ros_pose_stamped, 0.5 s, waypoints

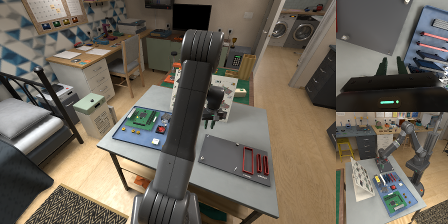R 521 -257 105, -1 -1 -100, 0 100 -1, 26. Base. Camera -83 -4 744, 76 -2 -65, -3 -100 0
pose: {position: {x: 0.5212, y: -0.2569, z: 0.1046}, orientation: {x: 0.002, y: -1.000, z: 0.004, w: 0.003}}
gripper: {position: 0.0263}
base: {forward: 0.0000, left: 0.0000, turn_left: 0.000}

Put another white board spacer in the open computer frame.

pose: {position: {x: 0.5971, y: -0.0732, z: 0.1188}, orientation: {x: -0.114, y: -0.993, z: 0.000, w: 0.000}}
base: {forward: 0.0002, left: 0.0002, turn_left: 0.000}
